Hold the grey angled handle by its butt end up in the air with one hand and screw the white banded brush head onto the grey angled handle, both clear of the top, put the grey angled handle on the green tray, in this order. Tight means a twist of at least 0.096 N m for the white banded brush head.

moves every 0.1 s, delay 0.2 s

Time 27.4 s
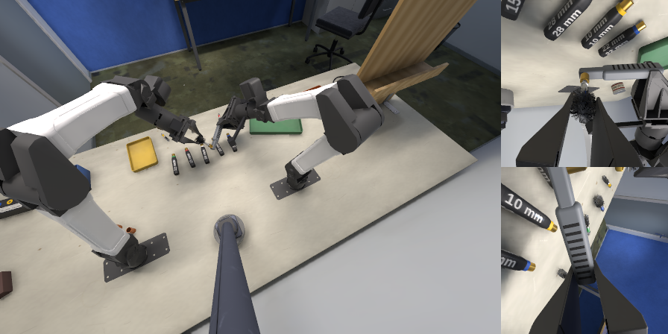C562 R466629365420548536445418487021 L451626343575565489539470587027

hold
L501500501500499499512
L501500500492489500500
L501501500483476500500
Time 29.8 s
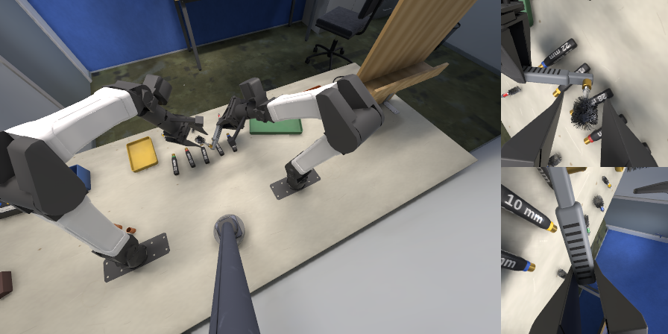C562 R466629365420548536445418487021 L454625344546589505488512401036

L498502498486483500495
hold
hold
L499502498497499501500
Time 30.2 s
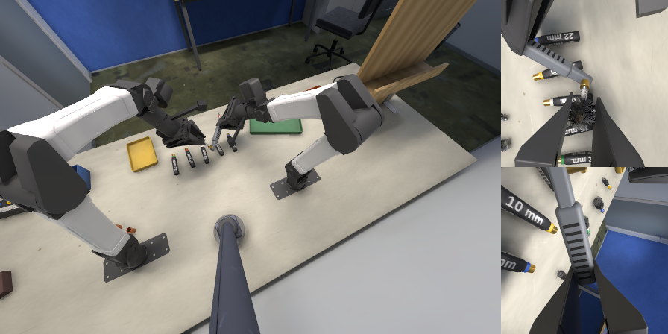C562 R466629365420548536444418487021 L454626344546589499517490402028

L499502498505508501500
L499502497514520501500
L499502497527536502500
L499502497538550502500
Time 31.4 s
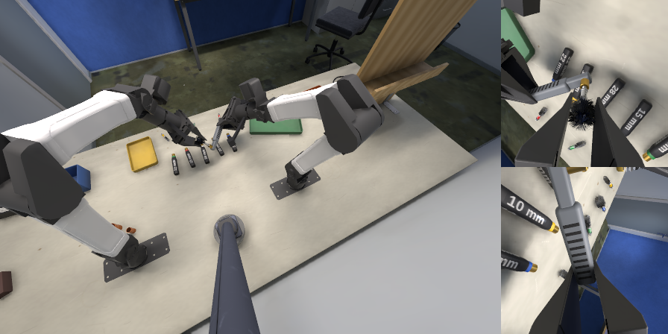C562 R466630365421549536444418488021 L454626341554583516433554449028

L498501507559571501500
L499501508559571500500
L500500509560572500500
L501499510560572499500
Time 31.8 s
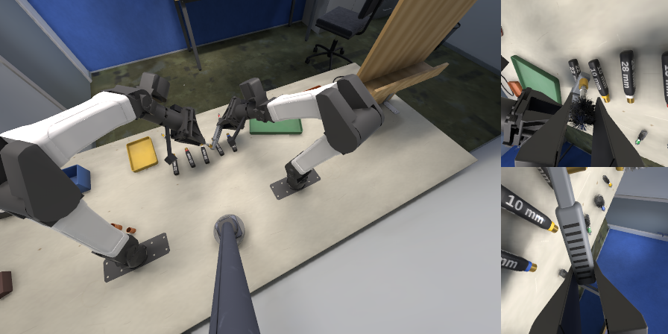C562 R466630365420549536444418488021 L453627341564575517423560524028

L502498510560572499500
L503497510559572498500
L505497509559573497500
L506496508557572497500
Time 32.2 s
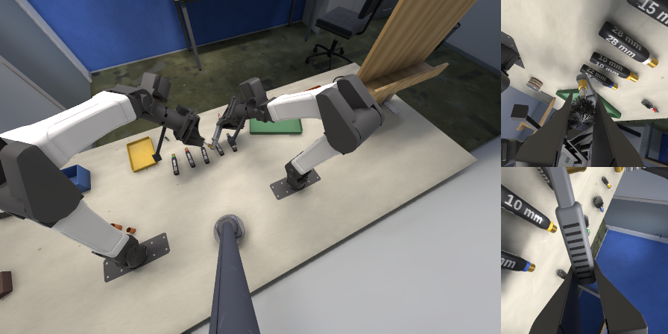C562 R466629365420548536445418486021 L451628341571570509459531586028

L507495506552566496500
R500500499 L508495504545558496500
L508495502533543496500
hold
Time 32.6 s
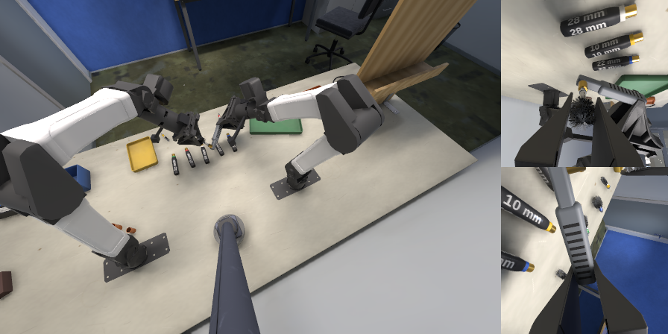C562 R466629365420548536445418487021 L451628343572570497518486597028

hold
L507496500506509496500
hold
L506496500502503496519
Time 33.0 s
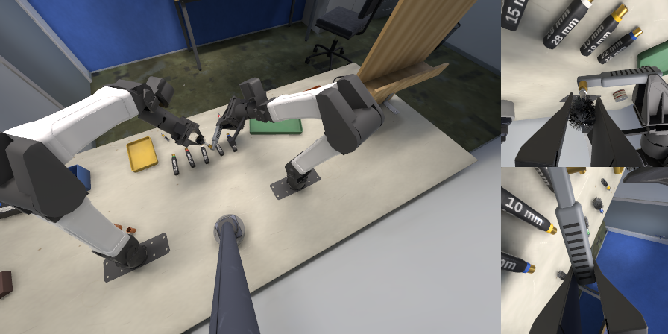C562 R466629365419548535445417487021 L451628343570570492543467584028

hold
hold
hold
L503498501500500498512
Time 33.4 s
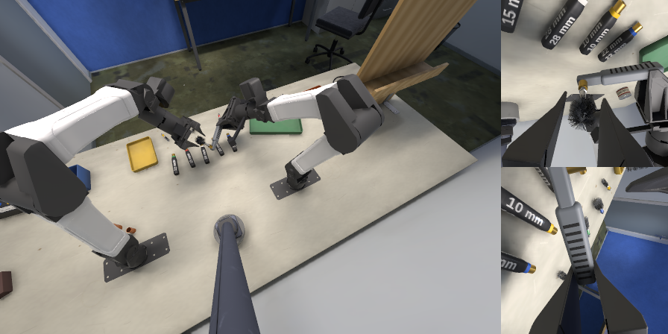C562 R466629365420548535445418487021 L452628343571569491545465582047

L503499501493491498500
L502499501484479498500
L502499501472463498500
L502499500462450498500
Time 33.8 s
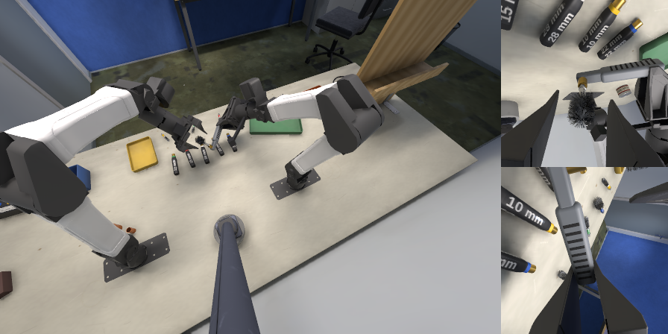C562 R466629365420548535445418487021 L452627343572569491543466583059

L502497500455440498500
L503496501451435498500
L503496502449432498500
L502497503448430499500
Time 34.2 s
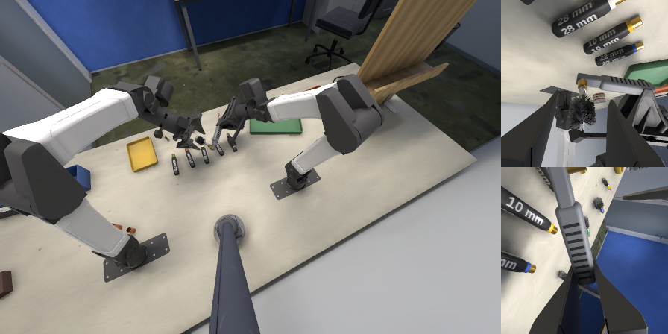C562 R466629365420548535445418487021 L452628342575567499505495600059

L502497502447429499500
L502497502447429499500
L502497503447429499500
L502497503447428499500
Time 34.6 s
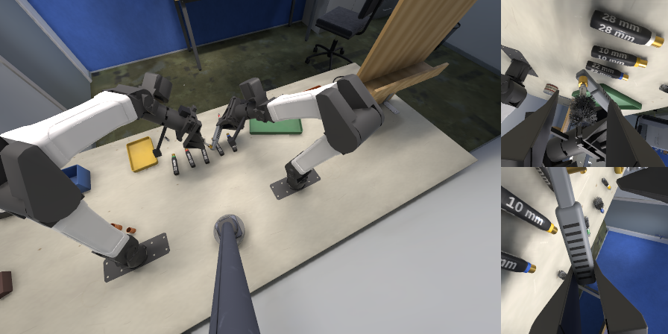C562 R466629365420548535445418487021 L453628342571569512449539577059

L502498503447428499500
L502498503446428500500
L501499503446428500500
L500500501445428500500
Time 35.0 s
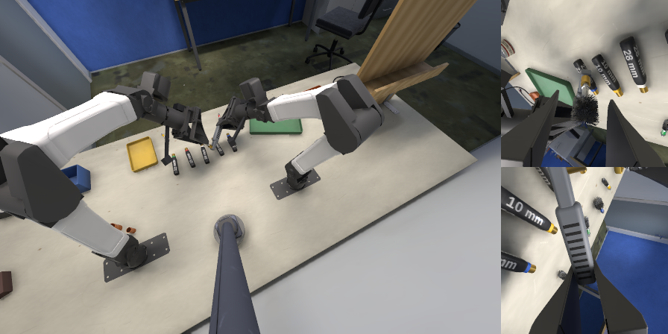C562 R466629365420548535445418487021 L453627342562576520422561510059

L500500500444428499500
L499501500444429499500
L499501501444429499500
L499501501445430500488
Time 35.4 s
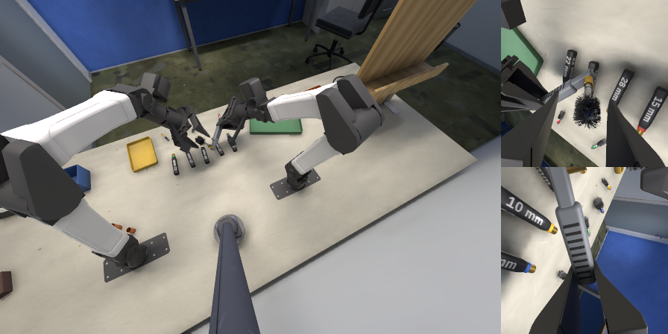C562 R466629365420548535445418487021 L454626343551584517440549437059

L499502500449436500500
L498502499455444501478
L497503498467459501500
L498502499478473501500
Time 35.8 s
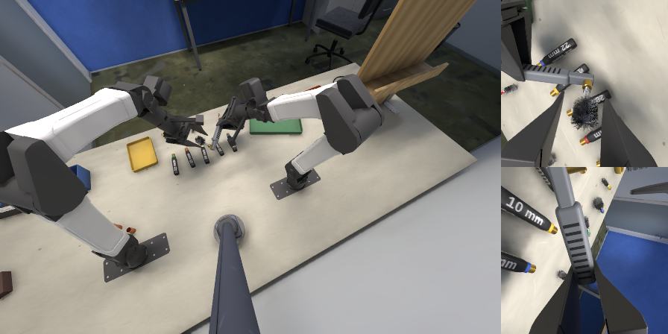C562 R466629365420548535445418487021 L454626344546588505491510401036

L498502498487484501495
hold
hold
L499502498498499501500
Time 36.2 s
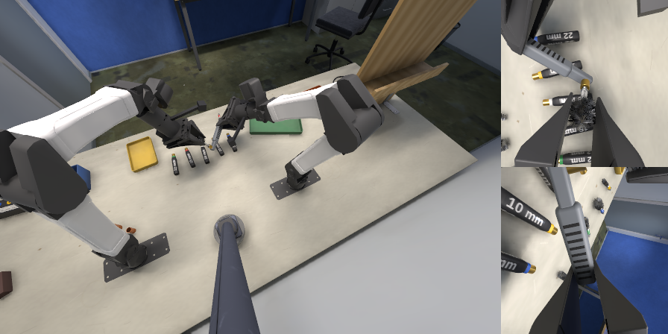C562 R466629365420548535445418487021 L454626344546589498518489402028

L499502498506509501500
L499502498515520501500
L499502498527536501500
L499502498538550502500
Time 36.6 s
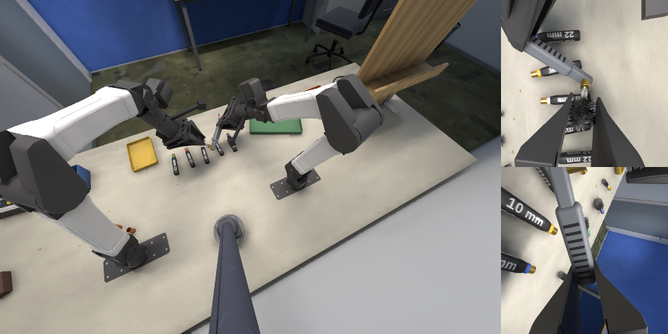C562 R466630365420549535444418487021 L454626344546589499516490402028

L498502498547560503500
L497502499552566503500
L496502500555568503500
L496502501556570503500
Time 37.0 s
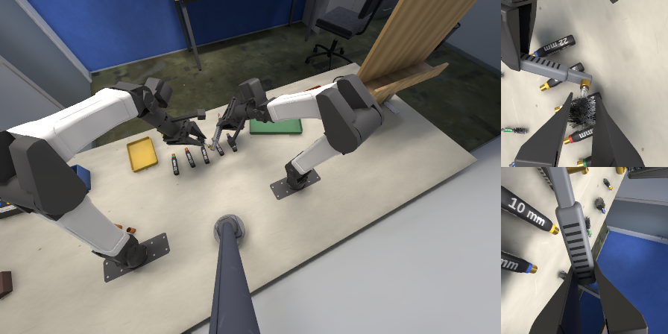C562 R466630365420549535444418487021 L454626343547588506479518404028

L496502502557570503500
L496502503558570503500
L496502504558570502500
L497502505559571502500
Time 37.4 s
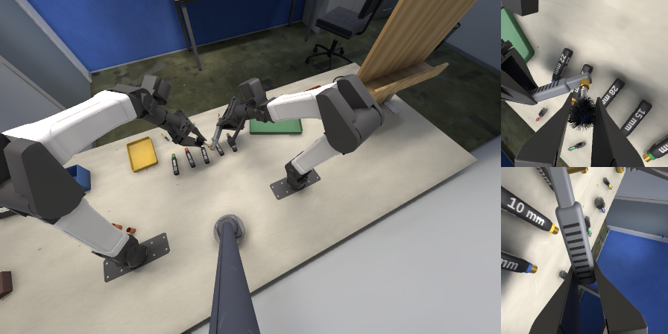C562 R466630365420549536444418488021 L454626341554583516432554450028

L498502506559571501500
L498501507559571501500
L499501508559571501500
L500500509560571500500
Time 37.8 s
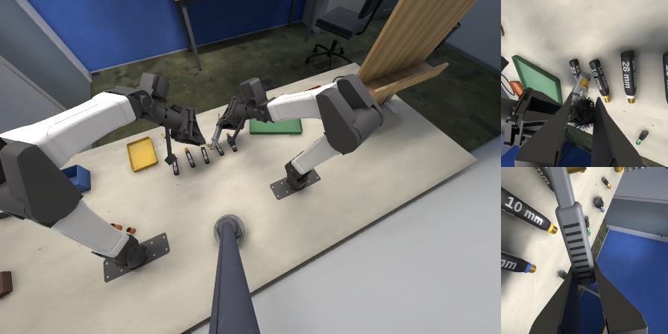C562 R466629365420548535445417488021 L453627341564575517424560525028

L501498509560572500500
L502497509559572499500
L503497509559572499500
L505497509557571498500
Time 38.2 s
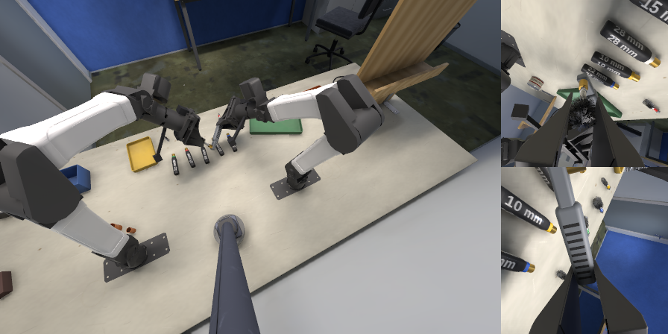C562 R466629365419547535445417486021 L452628341572569509459531586028

L506496507552566497500
L506495506545558497500
L507495503533543496500
hold
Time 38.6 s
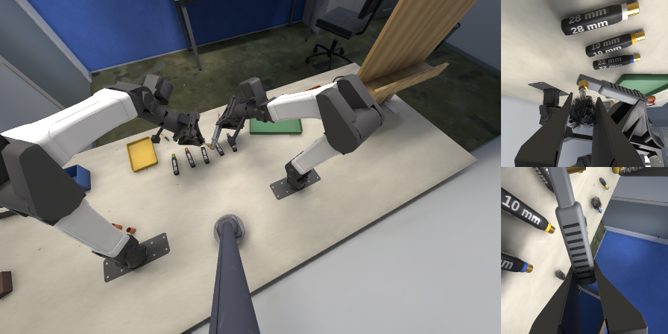C562 R466629365419547535446417486021 L451628343572569497518486597028

hold
L506496501507509497500
hold
hold
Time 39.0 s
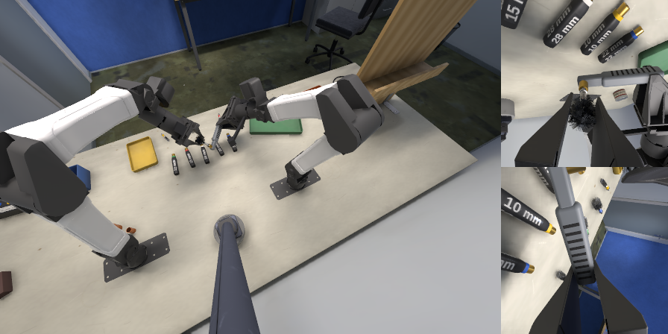C562 R466629365419548535445417487021 L451628343571570491543467584028

L505497501502503497519
hold
L505497501
hold
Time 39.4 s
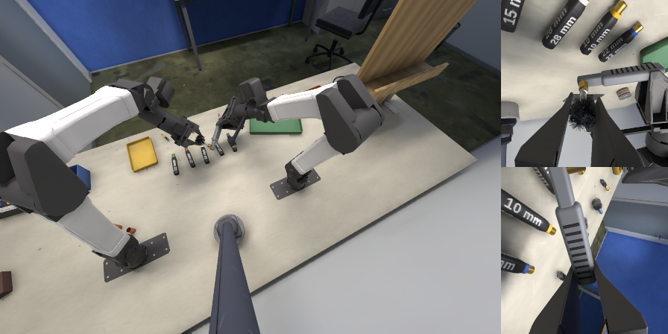C562 R466629365419548535445417487021 L452628343571570490545465582045

L503498500499499498512
L502499500493490498500
L502499500484479498500
L501500500472463498500
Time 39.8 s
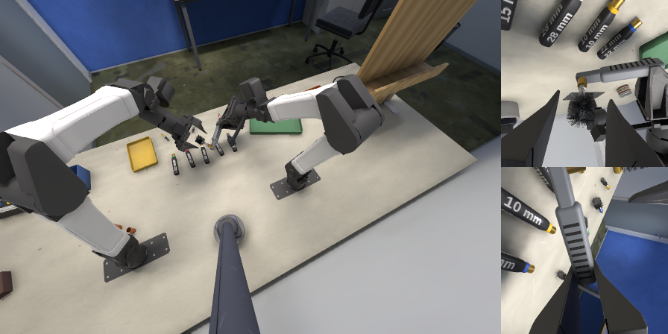C562 R466629365420548535445417487021 L452627343572569490545464582059

L501499501462450498500
L501498501455440498500
L502497501451434498500
L503496501449431498500
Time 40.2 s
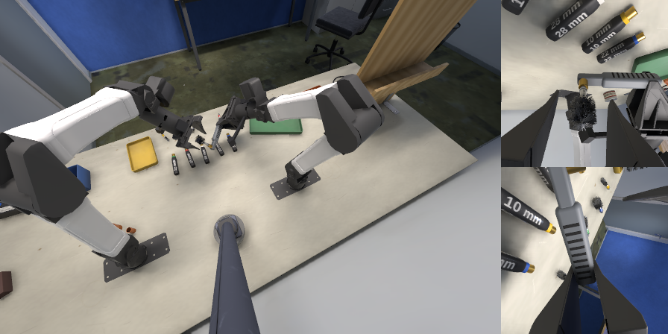C562 R466629365420548535445417487021 L452628343574567496519485597059

L502497502448430499500
L502497503447429499500
L502497503447429499500
L503497503447429499500
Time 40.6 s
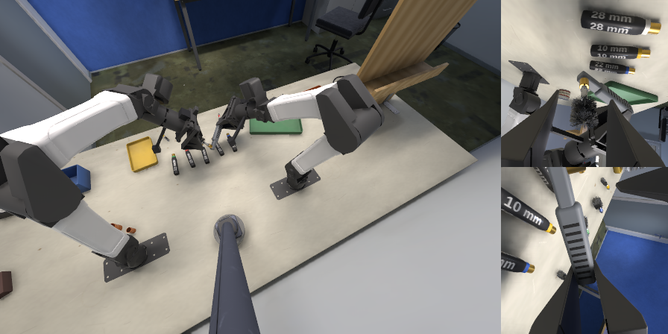C562 R466629365420548535445417487021 L452628342573568509462529588059

L503497502447428499500
L503497503447428499500
L502498503446428500500
L501498503446428500500
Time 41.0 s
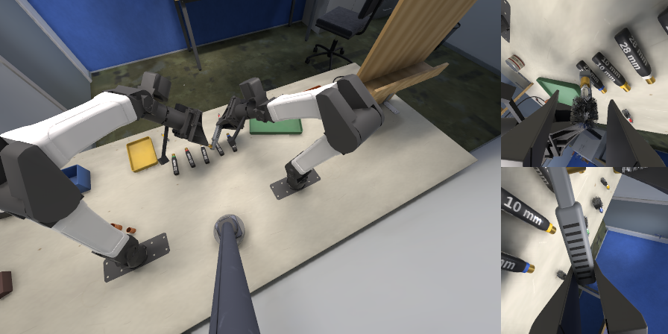C562 R466629365420548535445417487021 L453627342565574518425559529059

L501500502445428500500
L500501501444428500500
L500502500444428500500
L499501501444429500500
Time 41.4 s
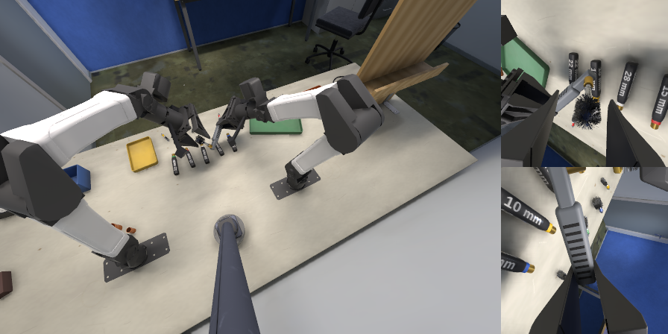C562 R466629365420548535445417487021 L454626343554582518431555453059

L498501500445430500488
L498502500449435500500
L497502499456444500478
L497503499467459500500
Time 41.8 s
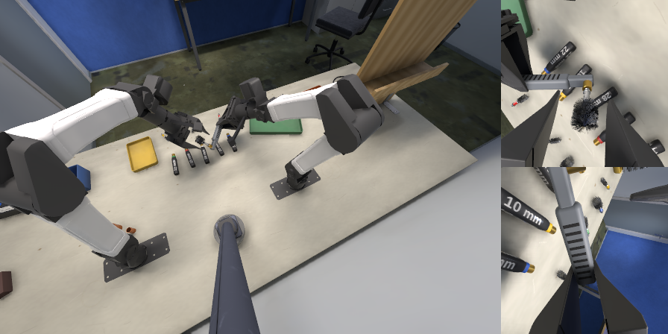C562 R466629365420548535445417487021 L454626344547588508478520405047

L498502499478473500500
L498502498487484501495
L498502498492492501500
hold
